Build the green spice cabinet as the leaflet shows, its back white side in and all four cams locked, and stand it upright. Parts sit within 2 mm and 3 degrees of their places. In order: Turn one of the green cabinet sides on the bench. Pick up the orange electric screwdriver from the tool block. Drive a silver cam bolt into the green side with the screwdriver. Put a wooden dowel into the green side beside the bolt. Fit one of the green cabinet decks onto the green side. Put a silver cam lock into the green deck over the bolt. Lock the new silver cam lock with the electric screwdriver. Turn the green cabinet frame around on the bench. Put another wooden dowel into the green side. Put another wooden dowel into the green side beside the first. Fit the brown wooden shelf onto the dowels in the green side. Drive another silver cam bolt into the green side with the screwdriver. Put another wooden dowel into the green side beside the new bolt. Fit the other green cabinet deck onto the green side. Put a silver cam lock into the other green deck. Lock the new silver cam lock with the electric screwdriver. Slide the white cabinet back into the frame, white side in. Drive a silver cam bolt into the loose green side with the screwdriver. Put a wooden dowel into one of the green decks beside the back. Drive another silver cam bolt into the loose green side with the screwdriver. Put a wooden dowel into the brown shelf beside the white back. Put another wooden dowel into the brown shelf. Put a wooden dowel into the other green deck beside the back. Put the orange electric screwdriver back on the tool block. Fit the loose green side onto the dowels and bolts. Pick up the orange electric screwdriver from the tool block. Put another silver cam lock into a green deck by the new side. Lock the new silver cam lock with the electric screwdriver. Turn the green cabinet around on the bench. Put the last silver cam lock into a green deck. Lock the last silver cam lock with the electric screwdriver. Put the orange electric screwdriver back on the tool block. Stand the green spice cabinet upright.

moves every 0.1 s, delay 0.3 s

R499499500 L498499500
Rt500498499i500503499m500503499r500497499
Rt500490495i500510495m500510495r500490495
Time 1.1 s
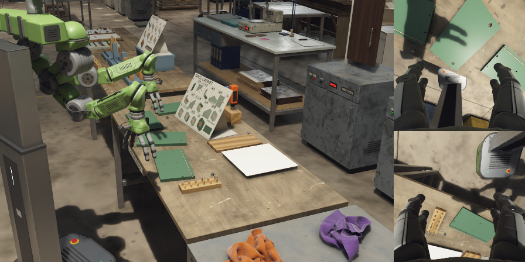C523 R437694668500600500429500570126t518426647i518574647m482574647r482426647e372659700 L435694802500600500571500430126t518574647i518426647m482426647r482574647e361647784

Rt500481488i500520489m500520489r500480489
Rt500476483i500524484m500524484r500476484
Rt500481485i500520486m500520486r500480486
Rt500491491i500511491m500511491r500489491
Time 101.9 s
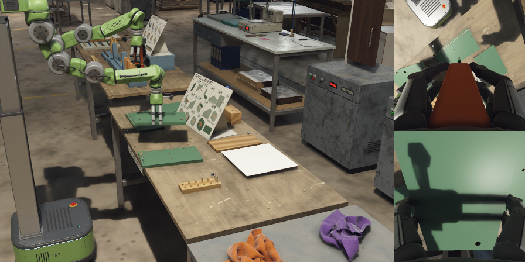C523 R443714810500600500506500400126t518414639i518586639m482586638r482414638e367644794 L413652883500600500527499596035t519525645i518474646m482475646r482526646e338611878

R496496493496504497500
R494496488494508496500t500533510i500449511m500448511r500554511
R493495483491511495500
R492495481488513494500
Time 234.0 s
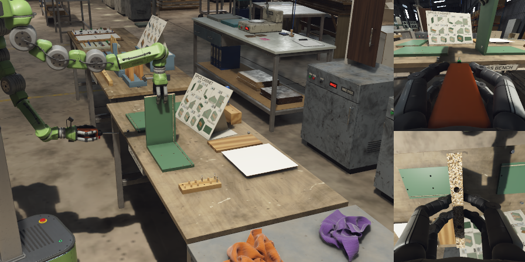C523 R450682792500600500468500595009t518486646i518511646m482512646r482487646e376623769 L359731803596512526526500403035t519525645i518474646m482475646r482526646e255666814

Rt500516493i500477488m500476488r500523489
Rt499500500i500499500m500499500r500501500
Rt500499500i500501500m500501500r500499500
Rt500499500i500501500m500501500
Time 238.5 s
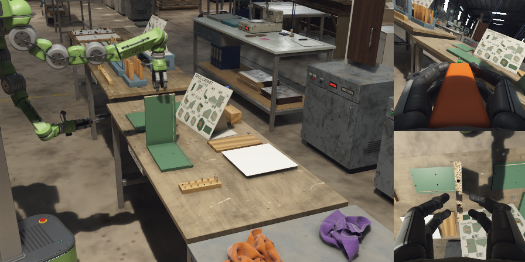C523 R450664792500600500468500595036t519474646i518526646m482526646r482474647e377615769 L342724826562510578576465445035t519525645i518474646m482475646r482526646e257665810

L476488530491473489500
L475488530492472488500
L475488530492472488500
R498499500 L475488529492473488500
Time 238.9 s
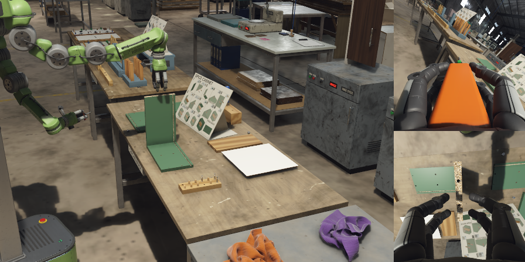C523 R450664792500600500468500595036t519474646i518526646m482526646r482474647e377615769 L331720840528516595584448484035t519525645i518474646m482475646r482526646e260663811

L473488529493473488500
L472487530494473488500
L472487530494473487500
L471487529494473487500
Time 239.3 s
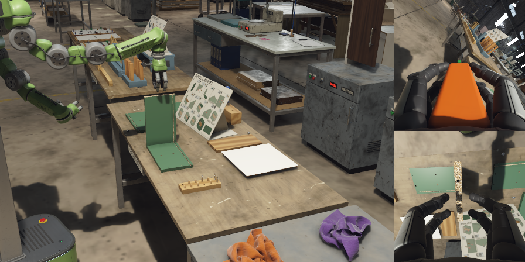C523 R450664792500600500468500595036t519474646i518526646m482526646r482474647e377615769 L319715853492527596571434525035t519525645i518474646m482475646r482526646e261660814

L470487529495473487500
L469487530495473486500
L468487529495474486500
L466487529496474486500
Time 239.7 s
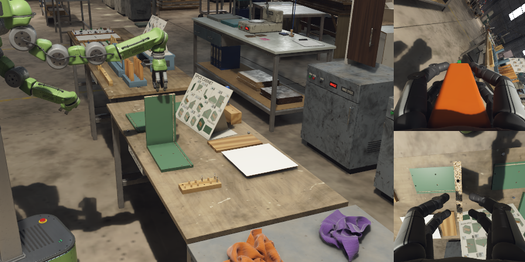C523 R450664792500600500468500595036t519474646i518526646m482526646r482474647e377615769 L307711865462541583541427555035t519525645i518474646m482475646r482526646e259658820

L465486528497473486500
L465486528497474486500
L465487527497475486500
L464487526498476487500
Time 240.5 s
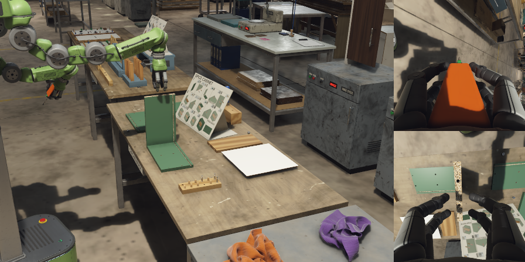C523 R450664792500600500468500595036t519474646i518526646m482526646r482474647e377615769 L278702888440572534460435565035t519525645i518474646m482475646r482526646e249654827

L464488521500480487500
L464488520501480487500
L463488520501480488500
L463489519501481488500
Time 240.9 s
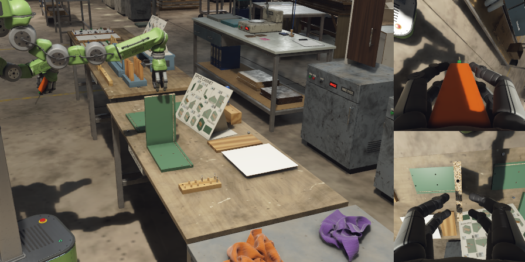C523 R450664792500600500468500595036t519474646i518526646m482526646r482474647e377615769 L263697897448584514429448547035t519525645i518474646m482475646r482526646e246653829

L463489519502481487500
L462488519503481487500
L461488519503481487500
L460489519503481486500
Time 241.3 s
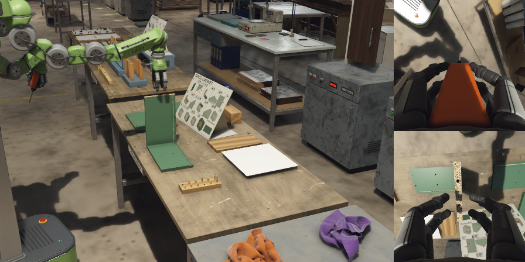C523 R449664792500600500468500595036t519474646i518526646m482526646r482474647e377615769 L248693906464593501409464522035t519525645i518474646m482475646r482526646e245653833

L458488519504480486500
L459487519504481487500
L468490514503485490500
L479494508502491493500
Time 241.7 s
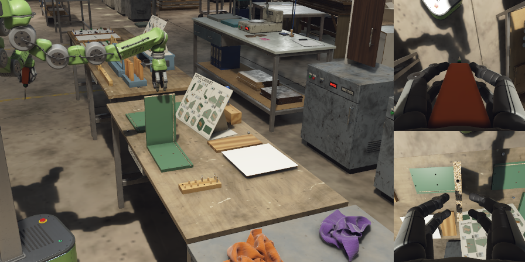C523 R449663792500600500468500595036t519474646i518526646m482526646r482474647e377615769 L231689914485599497401485493035t519525645i518474646m482475646r482526646e241652841

L490496503502496497500
hold
hold
hold
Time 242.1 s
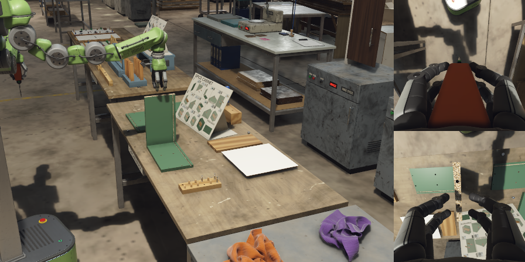C523 R449663793500600500468500595036t519474646i518526646m482526646r482474647e377615769 L219686920500600499404500473035t519525645i518474646m482475646r482526646e235650849

hold
hold
L498498498
L498497497
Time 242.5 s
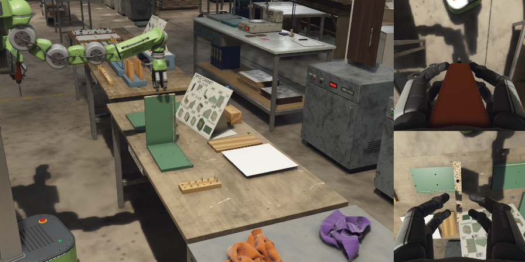C523 R449664792500600500468500595036t519474646i518526646m482526646r482474647e377615769 L220686920500600500404500473035t519525645i518474646m482475646r482526646e235650850

L498497497
hold
hold
hold
hold
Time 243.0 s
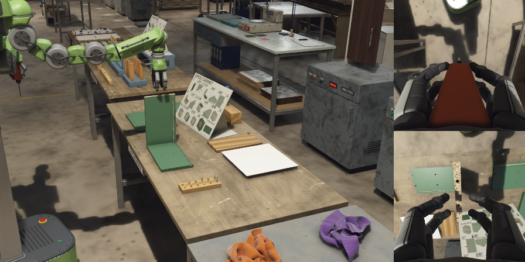C523 R449663792500600500468500595036t519474646i518526646m482526646r482474647e377615769 L219685920500600500404500473035t519525645i518474646m482475646r482526646e235650849

B502493500
B506482499
L502497497500500500500 B511470499
B514460498
B517451497
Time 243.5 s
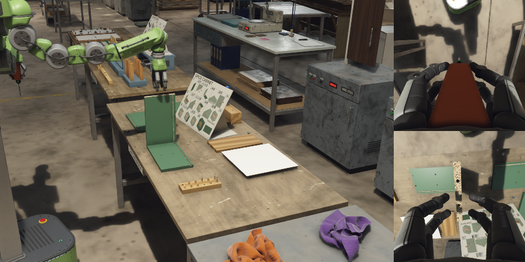C523 R450663792500600500469501595036t519474646i518526646m482526646r482474647e378615769 L219686919500600500404500473035t519525645i518474646m482475646r482526646e235650848

B518446497
B519443497
B519443497
B519447498
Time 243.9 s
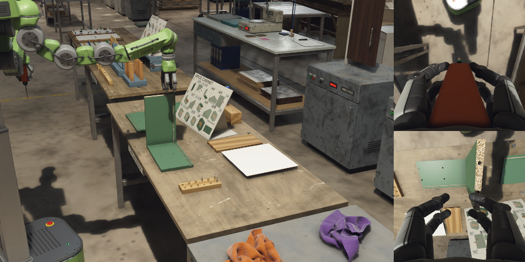C523 R465663782500600500469501595036t519474646i518526646m482526646r482474647e393615759 L236686910500600499404500473035t519525645i518474646m482475646r482526646e251650839

B517453498
B514459498
B510468498
B507480499
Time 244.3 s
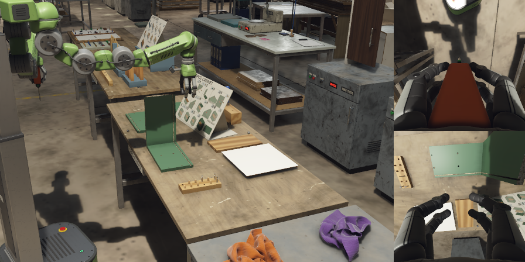C523 R488664765500600500470500595036t519474646i518526646m482526646r482474647e415615744 L260685896499600500403499474035t519525645i518474646m482475646r482526646e274650826

B503492499
hold
hold
hold
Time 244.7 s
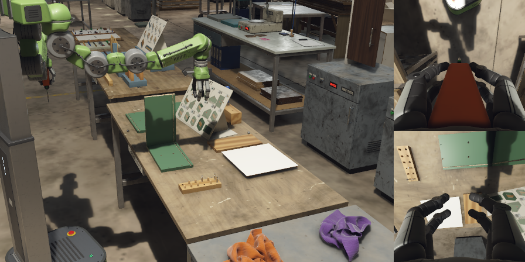C523 R502664756500600500470500596036t519474646i518526646m482526646r482474647e427615735 L274685888499600500403499475035t519525645i518474646m482475646r482526646e287650818

hold
hold
hold
hold
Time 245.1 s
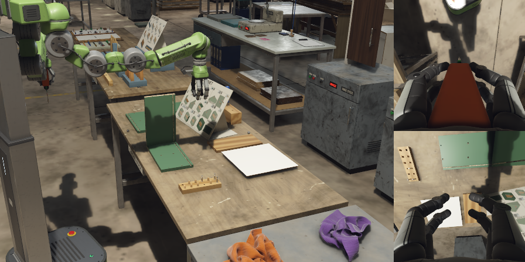C523 R500663757501600500470501595036t519474646i518526646m482526646r482474647e428615735 L272686889500600500403500475035t519525645i518474646m482475646r482526646e287650818

hold
hold
hold
hold
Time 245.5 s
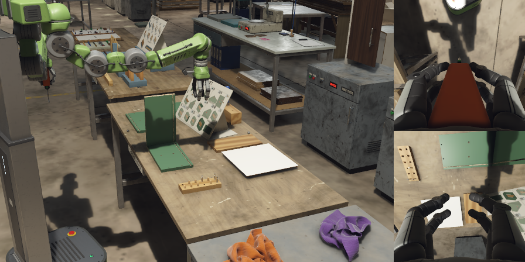C523 R501664756500600500470500596036t519474646i518526646m482526646r482474647e428615735 L274685888499600500403499475035t519525645i518474646m482475646r482526646e287650818

hold
hold
hold
hold
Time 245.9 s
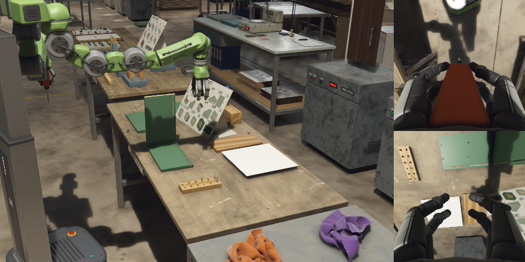C523 R500663757500600500470500596036t519474646i518526646m482526646r482474647e428615735 L273686888500600500403500475035t519525645i518474646m482475646r482526646e287650818

R499499498
R500499497
hold
R499500498
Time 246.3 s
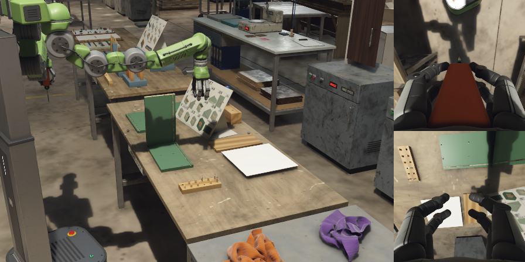C523 R501664757500600500470500596036t519474646i518526646m482526646r482474647e428615735 L273685888500600500403500475035t519525645i518474646m482475646r482526646e287650818

hold
hold
R493499502
R486499507
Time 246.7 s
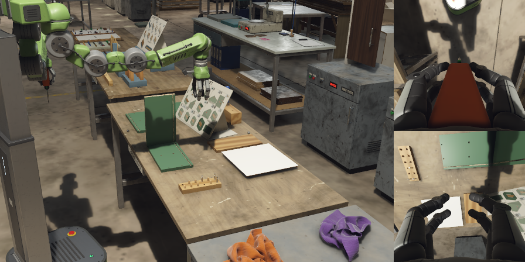C523 R501664756500600500470500596036t519474646i518526646m482526646r482474647e428615735 L273685888500600500403500475035t519525645i518474646m482475646r482526646e287650818

R475500516
R465500523500499500500
R458501527
R455501529
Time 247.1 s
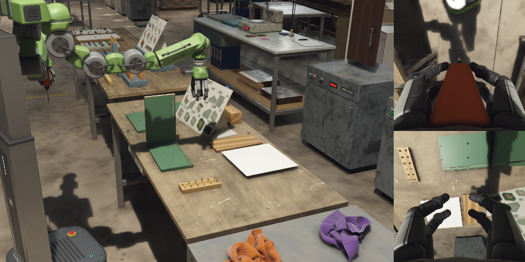C523 R499664758500600500470500596036t519474646i518526646m482526646r482474647e426617735 L273685888500600500403500475035t519525645i518474646m482475646r482526646e287650818

R454501530500499501500
R454501531
R454501531500499501500
R454501530500499501500
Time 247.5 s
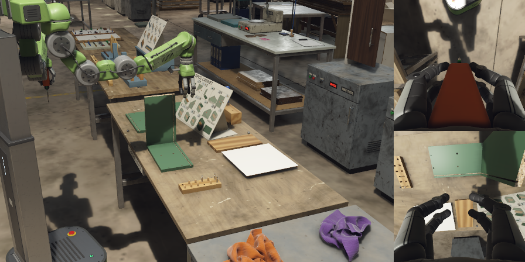C523 R482664770501600500470501595036t519474646i518526646m482526646r482474647e414625740 L273685888500600500403500475035t519525645i518474646m482475646r482526646e287650818

R457501527
R462500524500499501500
R473500518
R484500510
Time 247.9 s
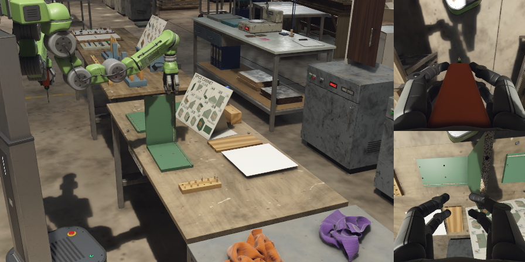C523 R462665784501600500468500595036t519474646i518526646m482526646r482474647e401629744 L273686888500600500403500475035t519525645i518474646m482475646r482526646e287650818

R493500503
hold
hold
hold
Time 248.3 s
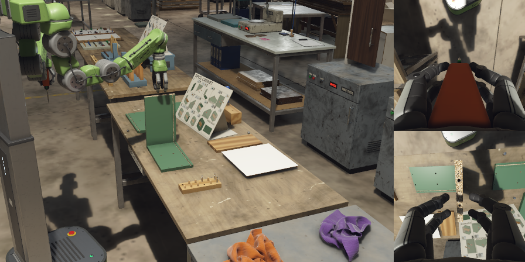C523 R450665792501600500467501595036t519474646i518526646m482526646r482474647e394630746 L273686889500600500403500475035t519525645i518474646m482475646r482526646e287650818

hold
R499499499
hold
hold
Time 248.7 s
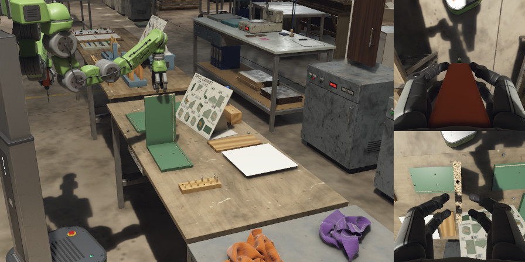C523 R449665792500600500467500595036t519474646i518526646m482526646r482474647e394630746 L273685888500600500403500475035t519525645i518474646m482475646r482526646e287650818

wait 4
R500500498
hold
hold
hold
R501506497
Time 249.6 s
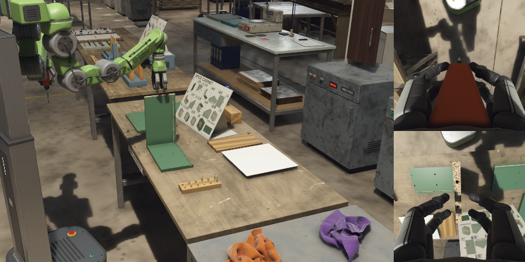C523 R449665793500600500467500595036t519474646i518526646m482526646r482474647e394630746 L273686888500600500403500475035t519525645i518474646m482475646r482526646e287650818

R501514496e499508498
R501519496500499500500e498508497
R500520497e498509497
R500521498e498509497
R500520498e498508498
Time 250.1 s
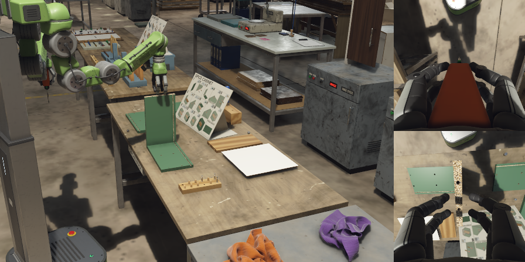C523 R450669792500600500467500594036t519474646i518526646m482526646r482474647e394632746 L273686888500600500403500475035t519525645i518474646m482475646r482526646e287650818

R500517498
R499514498501500500500
R500507498
R500502498
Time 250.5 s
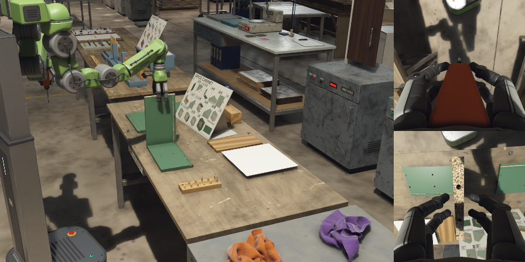C523 R450678792500600499467500594036t519474646i518526646m482526646r482474647e392636745 L273686888500600500403500475035t519525645i518474646m482475646r482526646e287650818

hold
Rt500502500i500498500m500498500r500503500
Rt500504500i500495500m500496500r500505500
Rt500504500m500496500r500505500
Rt500504500i500495500m500496500r500505500
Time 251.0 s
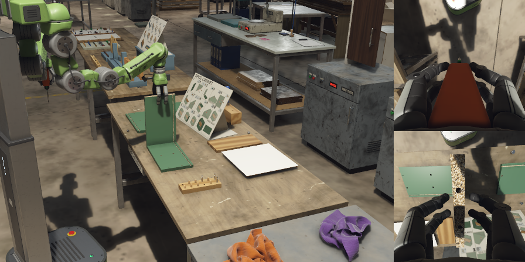C523 R450681792500600500467500594036t519474646i518526646m482526646r482474647e392638744 L273686888500600500403500475035t519525645i518474646m482475646r482526646e287650818

Rt500504500i500495500m500496500r500505500
Rt500504500i500495500m500496500r500505500
Rt500504500i500495500m500496500r500505500
Rt500504500i500495500m500496500r500505500
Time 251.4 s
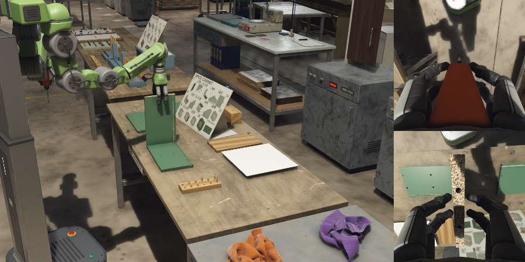C523 R450681792500600500467500594026t519479646i518521646m482521646r482480647e392638744 L273686888500600500403500475035t519525645i518474646m482475646r482526646e287650818

Rt500504500i500495500m500496500r500505500
Rt500504500i500495500m500496500r500501500
Rt500504500i500501500m500496500
Rt500499500i500500499m500498500
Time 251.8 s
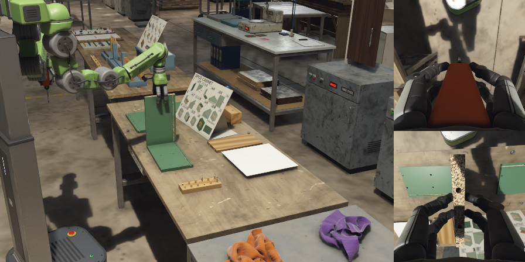C523 R450681792500600500467500594015t519484646i518515647m482517646r482485647e392638744 L273686888500600500403500475035t519525645i518474646m482475646r482526646e287650818

Rt500511495i500482492m500484493r500519492
Rt500523488i500465481m500469482r500535480
Rt500531481i500457470m500459471r500544469
Ri500458471m500460472r500543470
Rt499529483m500460473
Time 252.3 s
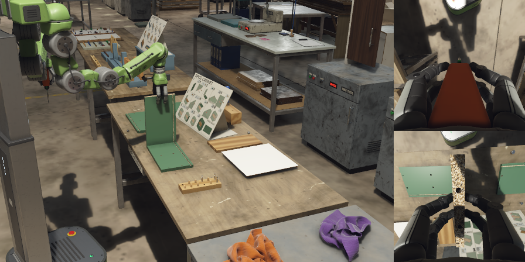C523 R450681792500600500467500594011t519486646i518513646m482513646r482486647e392638744 L273686888500600500403500475035t519525645i518474646m482475646r482526646e287650818

Rr500542471
hold
hold
hold
hold
R500498499
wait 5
R505497500500504500500
R511497501500509500500
R517497501500513500500
